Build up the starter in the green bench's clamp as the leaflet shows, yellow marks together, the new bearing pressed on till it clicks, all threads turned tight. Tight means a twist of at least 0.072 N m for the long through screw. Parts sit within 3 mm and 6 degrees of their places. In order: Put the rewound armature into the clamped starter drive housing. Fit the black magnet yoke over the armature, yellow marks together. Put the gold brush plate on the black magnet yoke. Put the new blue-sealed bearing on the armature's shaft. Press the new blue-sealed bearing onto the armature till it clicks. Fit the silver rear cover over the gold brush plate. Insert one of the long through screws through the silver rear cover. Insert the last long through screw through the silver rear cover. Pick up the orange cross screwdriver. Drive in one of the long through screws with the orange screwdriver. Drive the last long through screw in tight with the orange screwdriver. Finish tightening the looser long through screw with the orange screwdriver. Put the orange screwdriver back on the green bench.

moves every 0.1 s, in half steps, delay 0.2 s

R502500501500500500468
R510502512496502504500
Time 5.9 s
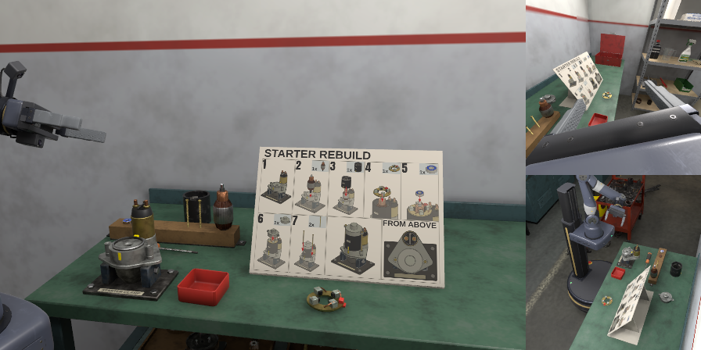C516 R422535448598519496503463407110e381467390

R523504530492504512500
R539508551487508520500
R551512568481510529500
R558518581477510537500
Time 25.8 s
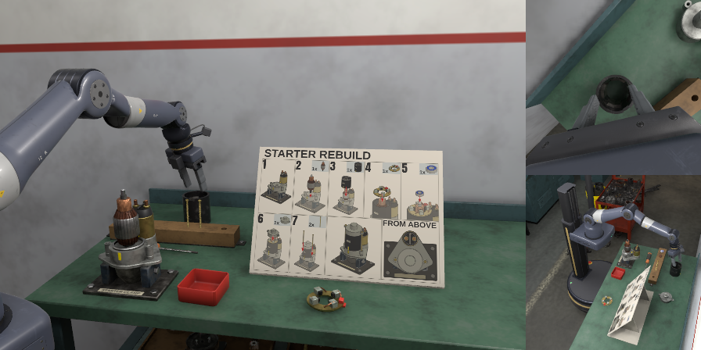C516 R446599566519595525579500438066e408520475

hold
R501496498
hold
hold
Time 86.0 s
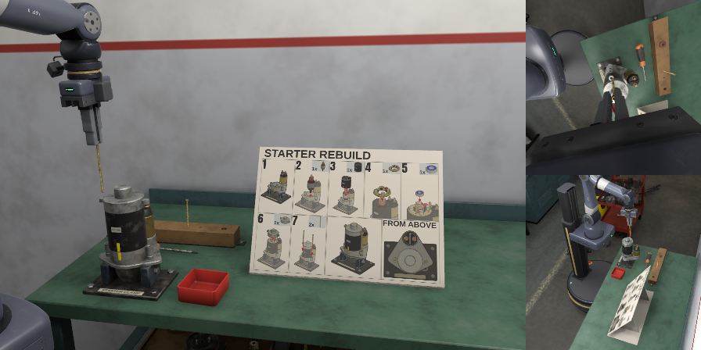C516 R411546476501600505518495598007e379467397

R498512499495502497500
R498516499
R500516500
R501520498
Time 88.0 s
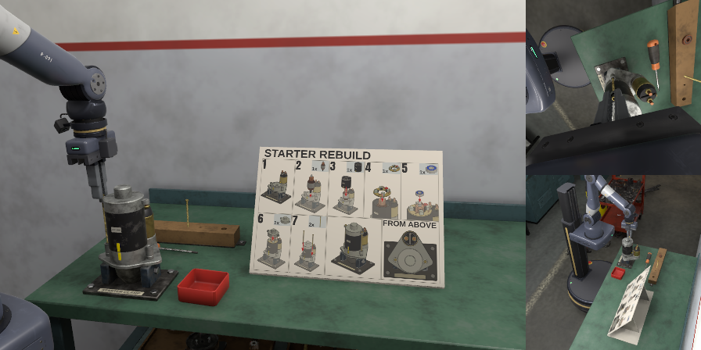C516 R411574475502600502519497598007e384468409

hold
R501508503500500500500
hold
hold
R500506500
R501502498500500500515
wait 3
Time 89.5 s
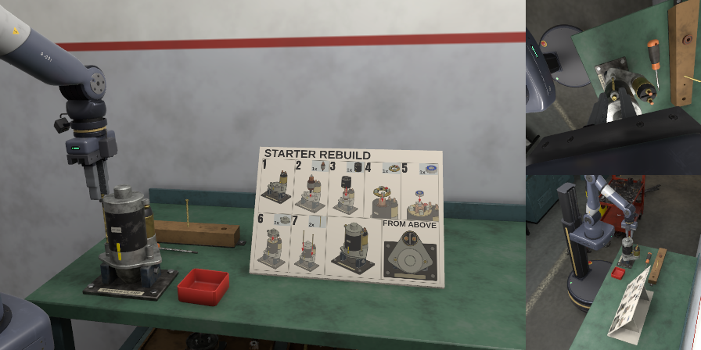C516 R411571475502600502517498599022e383467407

R550468579497460501500
R554486588497454501500
R556504589498450499500
R557514587498448499500
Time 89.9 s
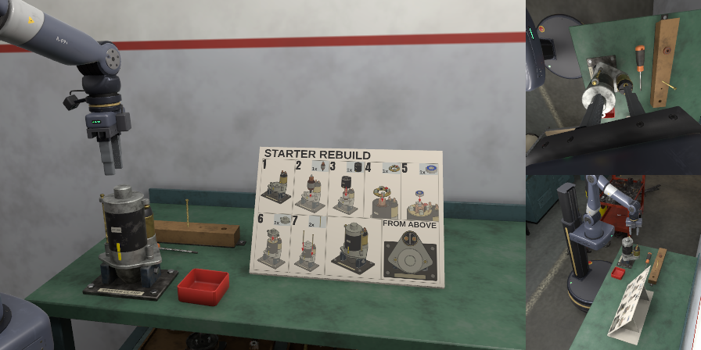C516 R418562486502600502496498600039e387469414

R553522585500446500500
R553530585500446500500
R552538583500446500500
R551544577500450500500
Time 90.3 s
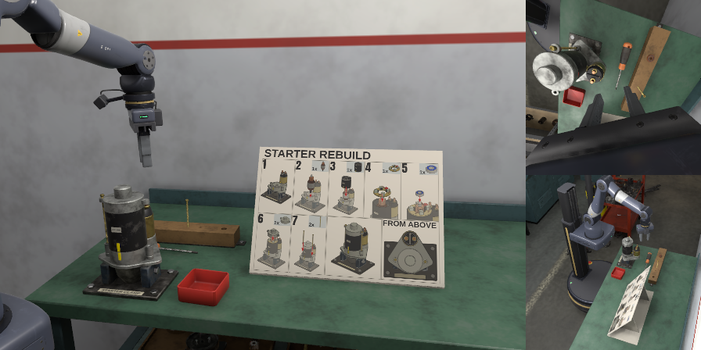C516 R432566509501600501453500588039e399479439

R545556570500454500500
R538566562500458500500
R526564542500468500500
R513556522500478500500
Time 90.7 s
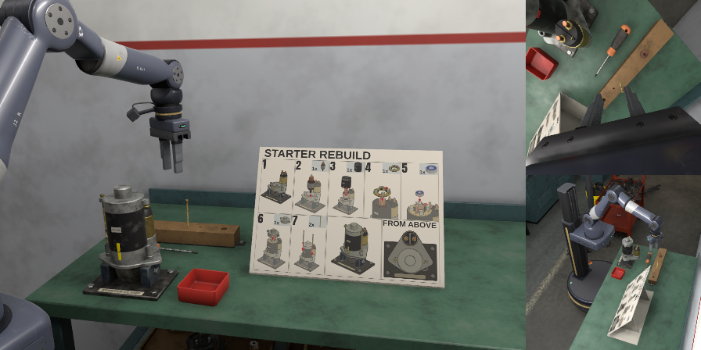C516 R442577525500600500424500565039e408493455

R505540507503488499500
R502526501
R501512498500500500500
hold
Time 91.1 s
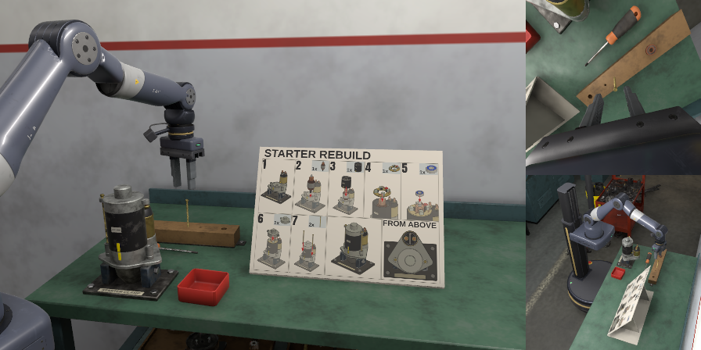C516 R445588530500600500416500554039e410499459

hold
hold
hold
hold
R499498497
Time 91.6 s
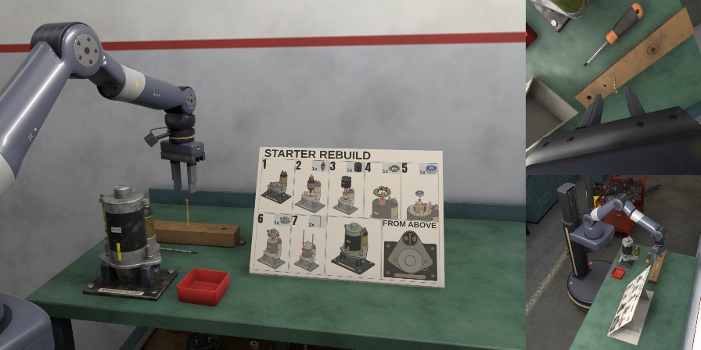C516 R445589530500600500416500554039e410499460

hold
R499496497
hold
R499498497
hold
R499500497500498500500
R500506500500486500500
R501514503502474501488
R501518503502464501500
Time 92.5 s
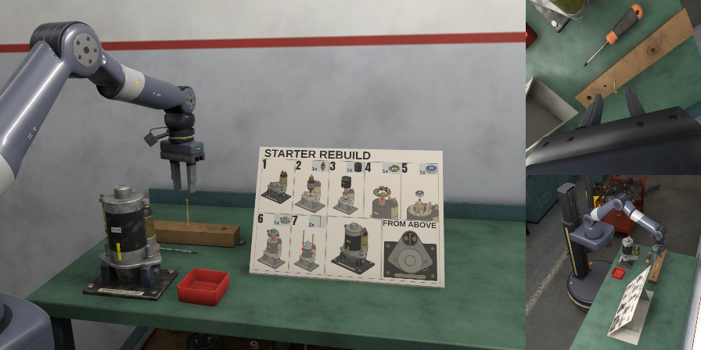C516 R445589530500600500415500552039e410500460

R500518500500460500500
R501516498501468498500
R501516498503480499500
R499514497502490501500
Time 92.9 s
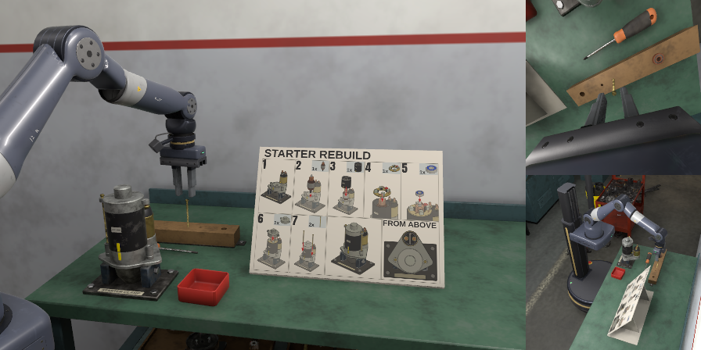C516 R445594531500600500404500528027e411501461

R499514497500498500472
hold
R499500497500500500500
R501498498
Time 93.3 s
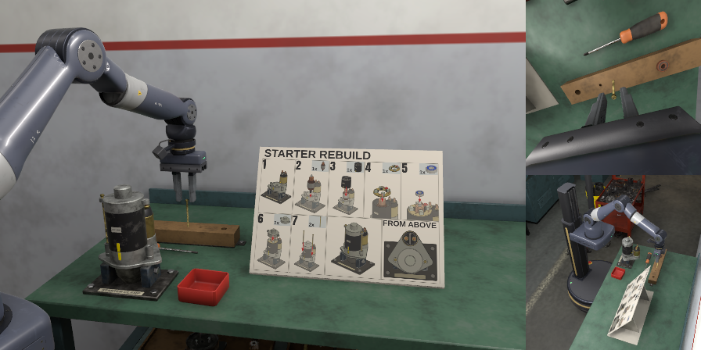C516 R445597531500600501402500522018e411502461

hold
hold
hold
hold
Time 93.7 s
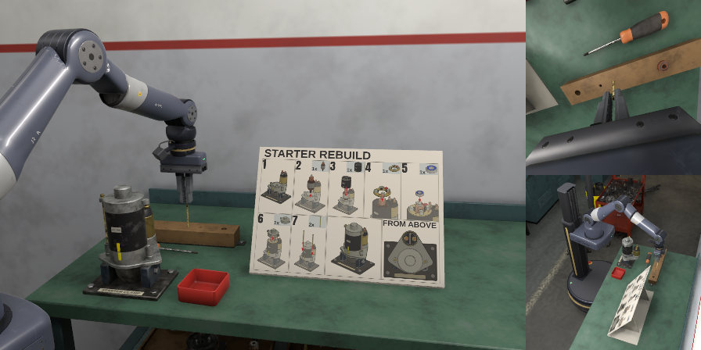C516 R445597531500600501402500522008e411502461

R500480500
R500456500500498500500
R499428497500492500500
R498410495500484500500
R497396483500470500500
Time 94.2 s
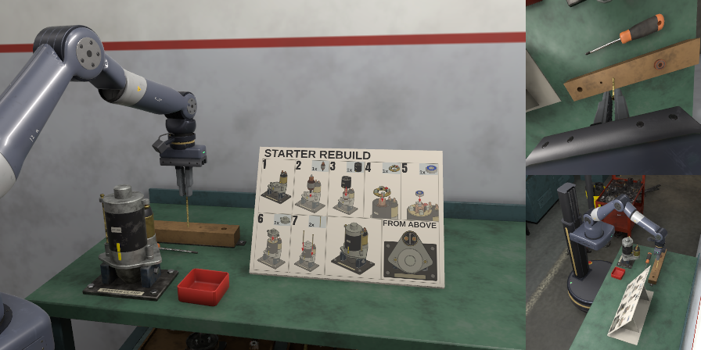C516 R445591531500600500402500520008e411501460

R497394467502454501500
R495400448502444501500
R492412436500440500500
R491420426500434500500
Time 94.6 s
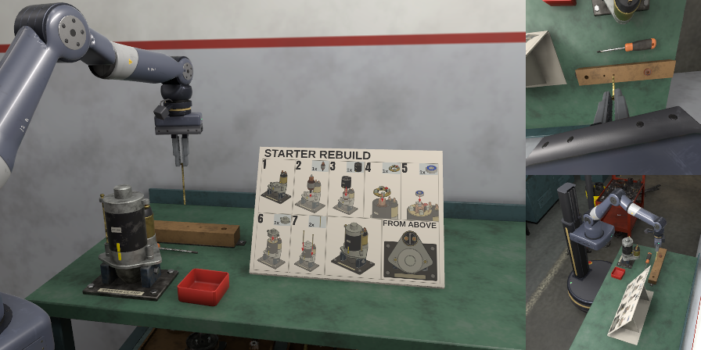C516 R444566525500600502401500487008e407489450

R489426416502430501500
R488438409501432503500
R489444402499432502500
R488452400499432502500
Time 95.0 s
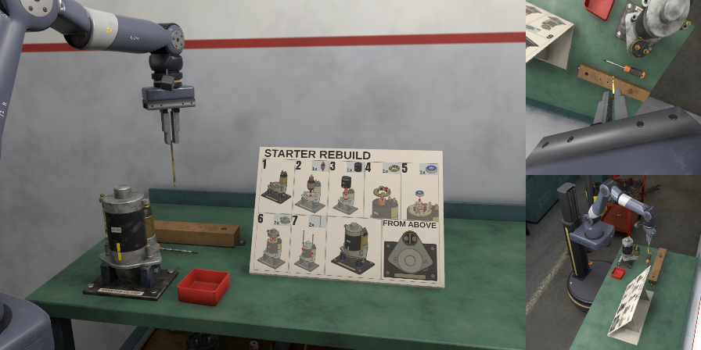C516 R442550507498600503420500440008e401477433

R485460396500432500500
R486472394499440502500
R487484397499448502500
R489500416499458502500
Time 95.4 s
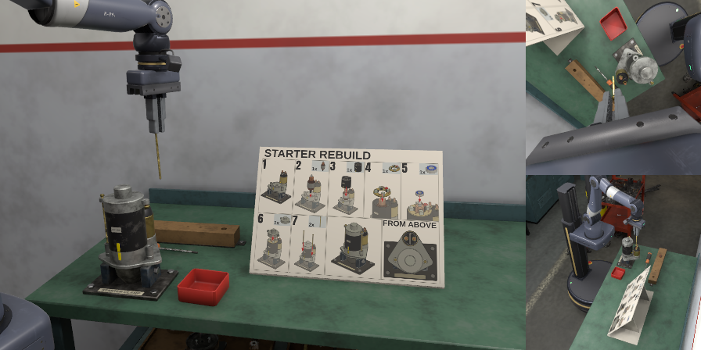C516 R439542485497600502458500409008e393470416

R491514439500470500500
R497522467500484500500
R500522487500492500500
R501514498
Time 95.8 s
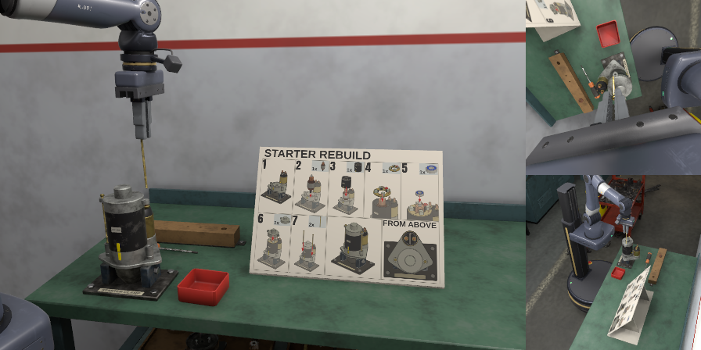C516 R438543471496600501479500402008e388468407

hold
R500500500
hold
hold
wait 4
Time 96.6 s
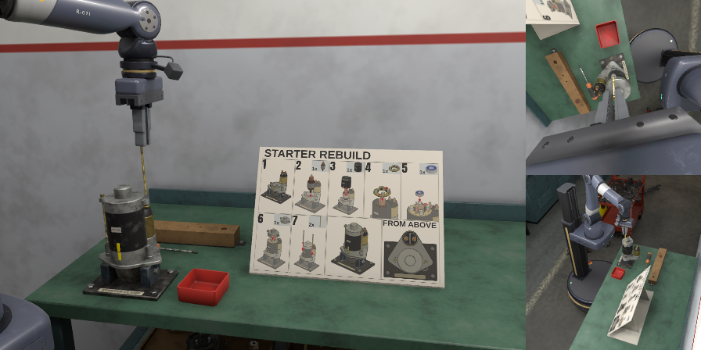C516 R438546471496600501481500402008e387468407

hold
R502500501
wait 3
R498504499498500504500
R498510499499502506500
R500514500
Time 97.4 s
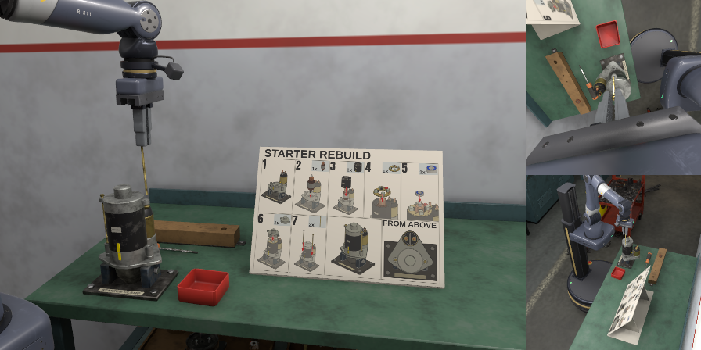C516 R438546471496600501481500402008e388468407

R500514500501500503500
R500518500
R501526498
R501540498
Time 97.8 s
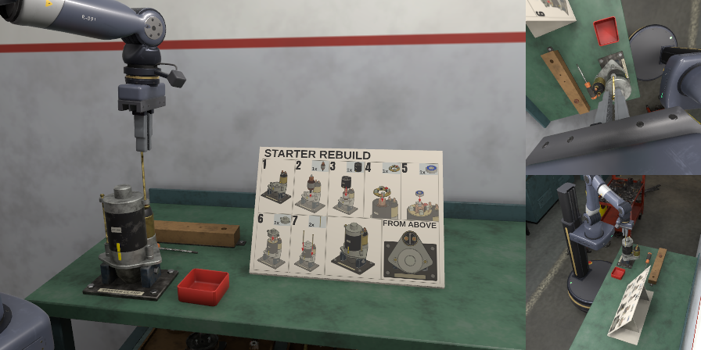C516 R438550471492600501481499402008e389468409

R498554499
R500562500
R500562500
R501558498
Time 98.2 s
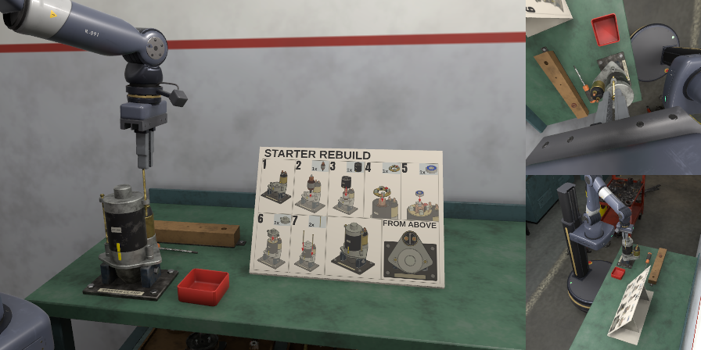C516 R438559471492600501481499402008e391468410

R499550497
R498534499
R500522500
R500514500
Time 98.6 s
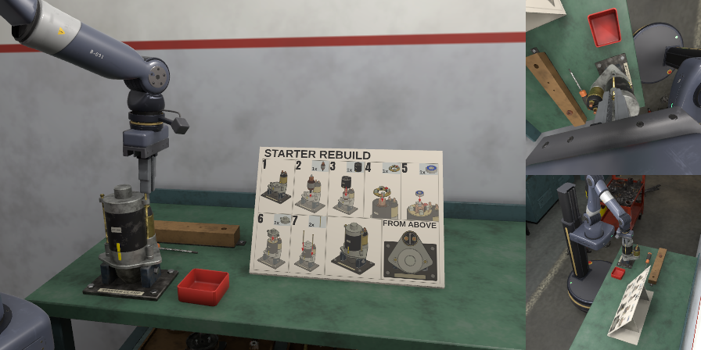C516 R437572471492600501481499402008e395470415

R501510498
hold
hold
hold
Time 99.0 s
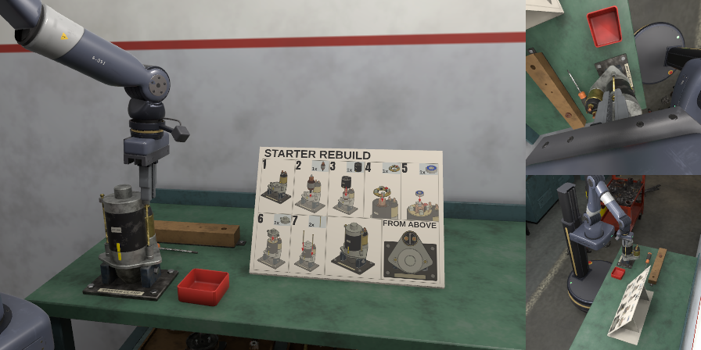C516 R438574471492600501481499402008e396470416

R500504500
R500506500
hold
hold
R501504498
R501502498500500500515
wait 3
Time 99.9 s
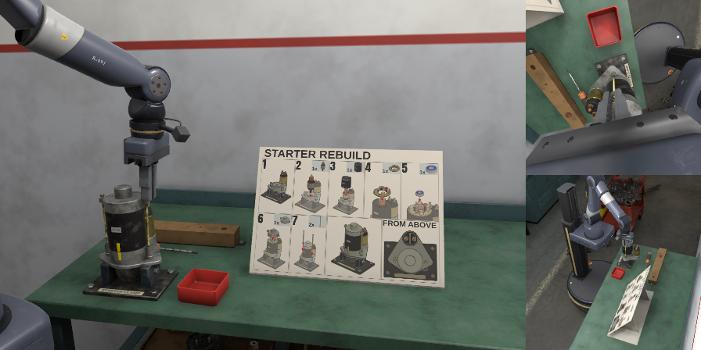C516 R438574471492600501481499402017e396470416

hold
hold
R500476500498500499500
R496454503496500498527
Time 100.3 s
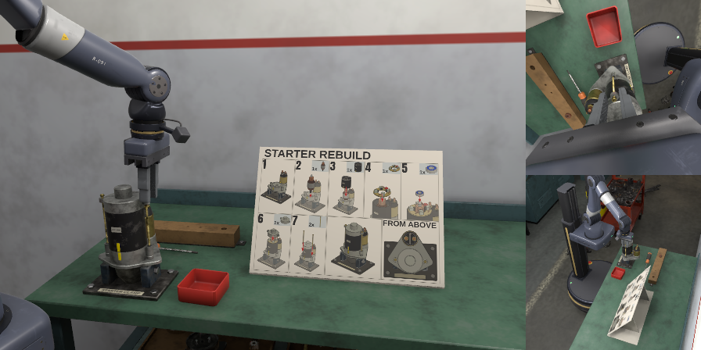C516 R438575471492600501481499402023e396470416

R488436514492502494500
R477432531489502490500
R461454554487500487500
R451484569486500484500
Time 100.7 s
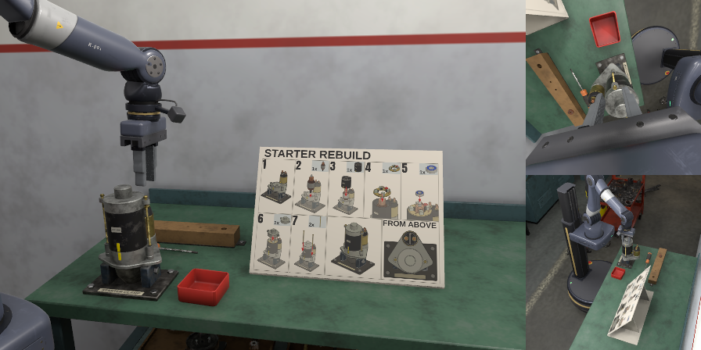C516 R436564473496600497480496402038e393469414

R449512578488500480500
R450532576489498477500
R453546570492496476500
R457552568495496475500
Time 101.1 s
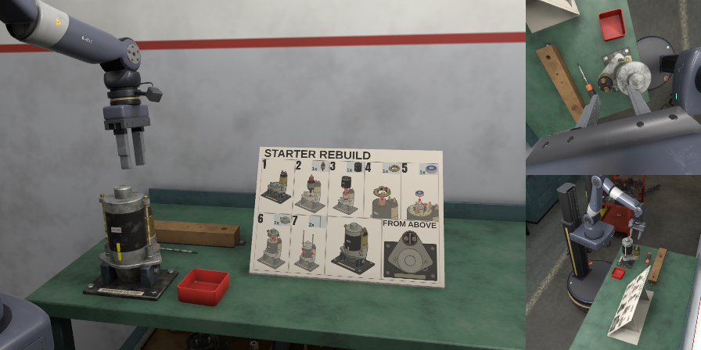C516 R424563490512598485479488403050e390472426

R462558561499496475500
R464566558501494476500
R468572553503494477500
R473578549506492479500
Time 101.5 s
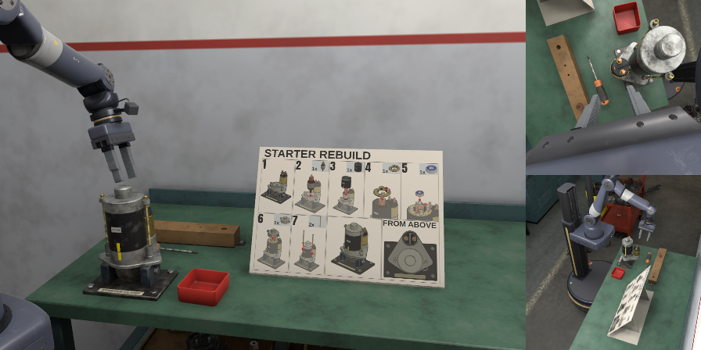C516 R415576505531594484480490403050e386479442

R477584540508492479500
R482584531508492484500
R490572520508494488500
R496554507506496492500
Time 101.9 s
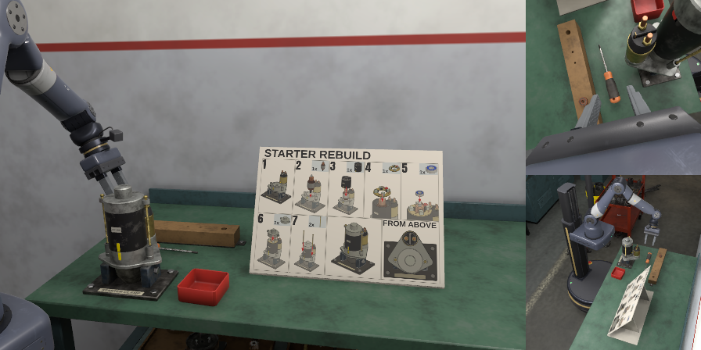C516 R410593513545589489484496401050e382486452

R500538500
R501524498
R501512498
R501502498
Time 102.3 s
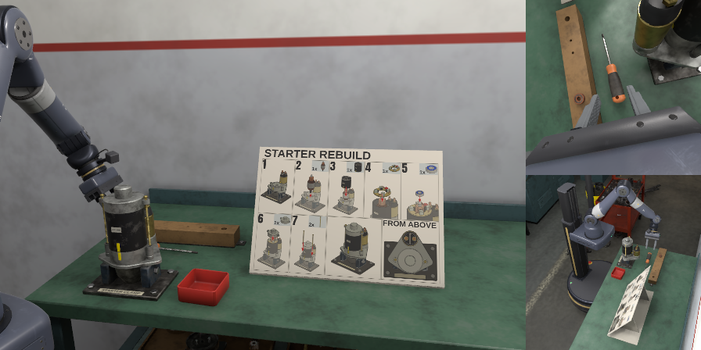C516 R409604516549587493486500401050e380492460

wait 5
R502498496
hold
hold
hold
R512514495498500490500
R522532491498500481500
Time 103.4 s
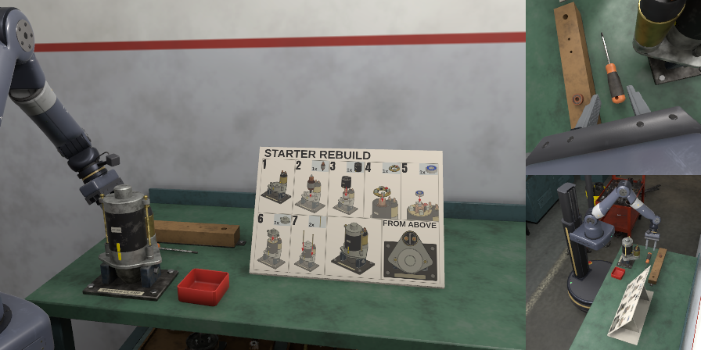C516 R409605515549587493486500401050e380493460

R522550491498500477500
R516558495497498479500
R508554497498498486500
R501538498
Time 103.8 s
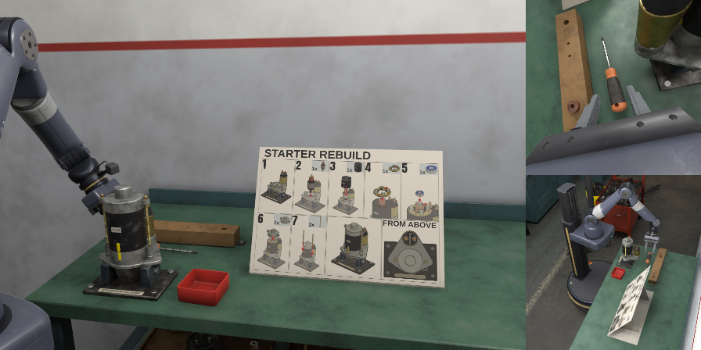C516 R413613514560579492486500401050e378501468

R499526497
R501516498500500500500
R501508498
hold
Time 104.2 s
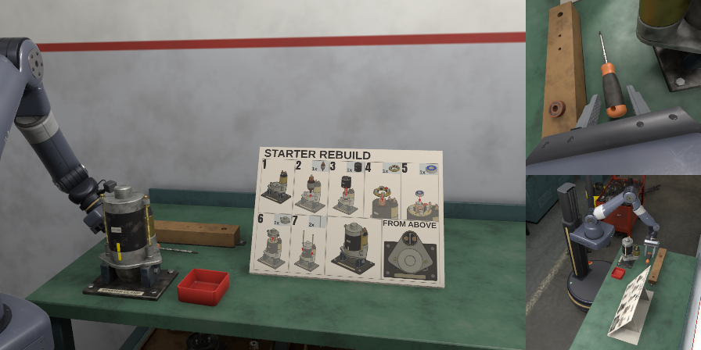C516 R414621514564577492487500401050e378505471

hold
R501498498500500500460
R501498498500500500460
R501498498500500500460
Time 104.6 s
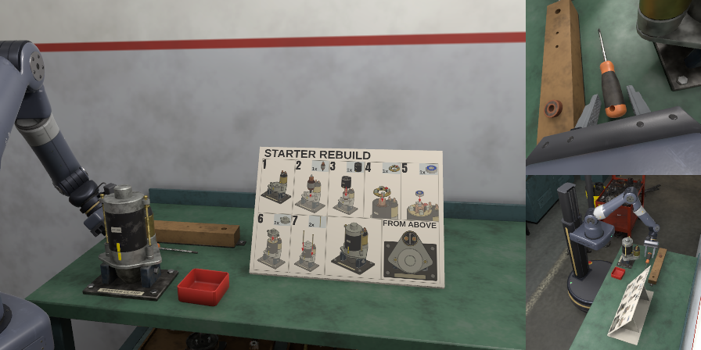C516 R414622514564577492487500401050e378506472

R502498496500500500463
hold
R501498498
hold
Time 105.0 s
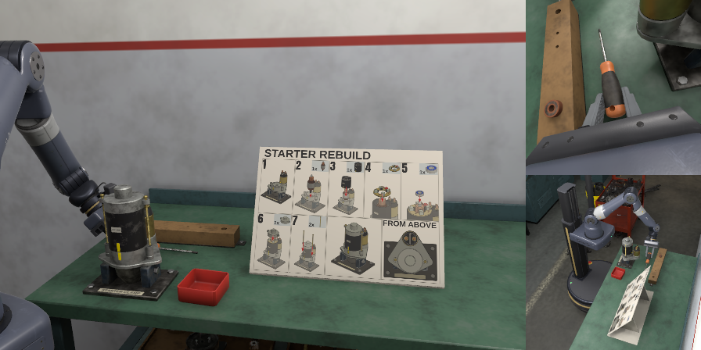C516 R414622514564577491487500401032e378506472

hold
R504476502500500500505
R510452507
R522430518
R534416531
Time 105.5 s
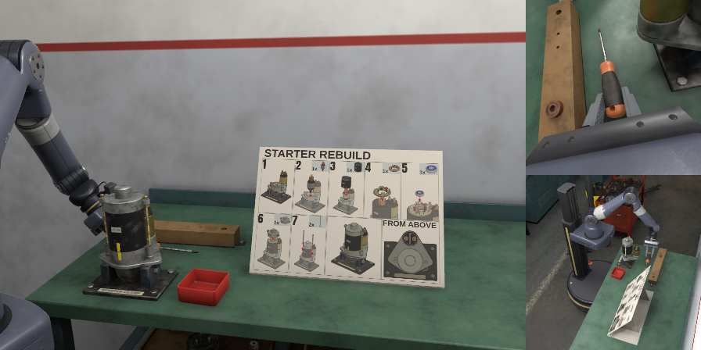C516 R414620514564577491487500401032e378505471

R542408537
R542408537
R543406540
R541408539
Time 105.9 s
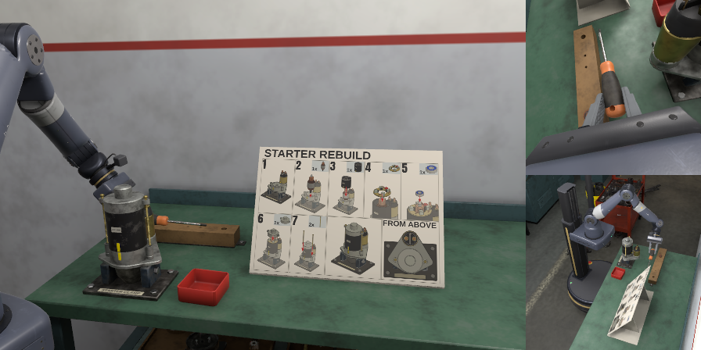C516 R422601522563577491487500401032e383497464

R543406540
R542408537
R542410537
R540408536500500500500
